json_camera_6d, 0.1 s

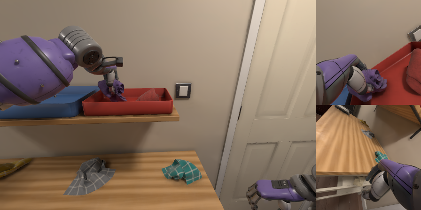R 353 356 431, 0 94 34, -84 -18 50, 29, tips 15 25 124, 21 69 125, 4 69 125, -12 70 121. L -173 -64 513, -2 73 68, 5 68 -73, 17, tips 15 -29 124, 21 -58 126, 4 -63 125, -13 -55 122. Base. Head -3 20. Camera 1364, 0 -94 -34
{"right": {"position": [0.353, 0.356, 0.431], "rotation": [-0.535, 0.284, -0.796, -0.845, -0.181, 0.504], "gripper": 0.029, "thumb": [0.015, 0.025, 0.124], "index": [0.021, 0.069, 0.125], "middle": [0.004, 0.069, 0.125], "ring": [-0.012, 0.070, 0.121]}, "left": {"position": [-0.173, -0.064, 0.513], "rotation": [0.998, -0.018, 0.052, 0.050, 0.680, -0.731], "gripper": 0.017, "thumb": [0.015, -0.029, 0.124], "index": [0.021, -0.058, 0.126], "middle": [0.004, -0.063, 0.125], "ring": [-0.013, -0.055, 0.122]}, "base": [0.000, 0.000, 0.000], "head": [-0.051, 0.349]}

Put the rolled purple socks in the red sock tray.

{"right": {"position": [0.353, 0.356, 0.431], "rotation": [-0.535, 0.284, -0.795, -0.845, -0.181, 0.504], "gripper": 0.029, "thumb": [0.015, 0.025, 0.124], "index": [0.021, 0.069, 0.125], "middle": [0.004, 0.070, 0.125], "ring": [-0.012, 0.070, 0.121]}, "left": {"position": [-0.173, -0.053, 0.507], "rotation": [0.998, -0.016, 0.053, 0.051, 0.657, -0.752], "gripper": 0.015, "thumb": [0.015, -0.031, 0.124], "index": [0.021, -0.057, 0.125], "middle": [0.004, -0.064, 0.125], "ring": [-0.013, -0.055, 0.122]}, "base": [0.000, 0.000, 0.000], "head": [-0.051, 0.350]}
